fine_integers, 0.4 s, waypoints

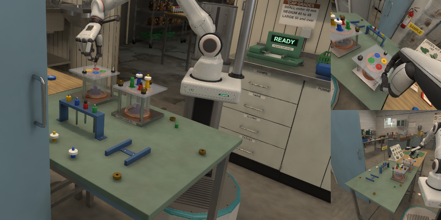R 176 -572 170, 2 15 -99, 99 -17 -1, 5, tips 24 46 155, 26 81 157, 9 64 89, -15 61 80, -31 59 73. Base. Camera 1745 92 611, -92 -16 -37, -21 97 11
17572,-57181,17048,-23217,-19596,-1663,486,2415,4647,15516,2576,8127,15691,914,6398,8897,-1472,6088,7967,-3124,5942,7254,0,0,0

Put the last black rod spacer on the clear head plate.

17600,-57157,16150,-23220,-19595,-1666,0,2415,4946,15316,2588,7927,15585,914,6239,9473,-1462,5906,8452,-3020,5782,7613,-15,-4,1
